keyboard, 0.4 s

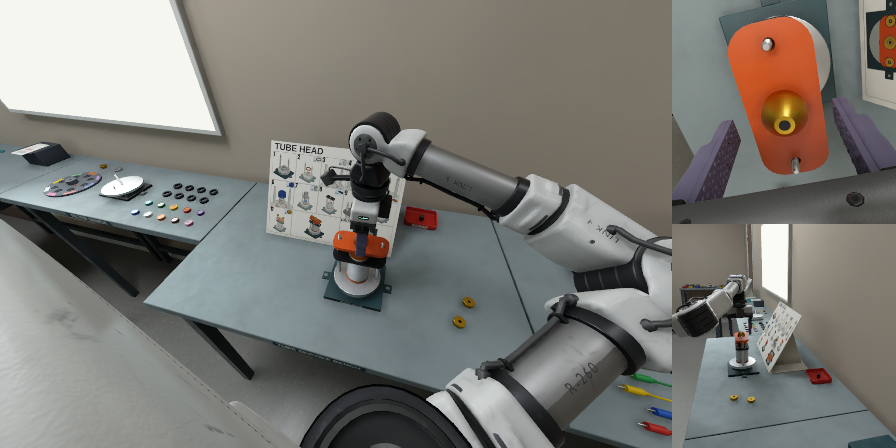R 62 362 349, 0 100 1, 23 -1 97, 72. Base. Camera 545, 0 68 74, 100 0 0

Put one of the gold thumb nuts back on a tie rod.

> d67 f1 s32 k1 q7
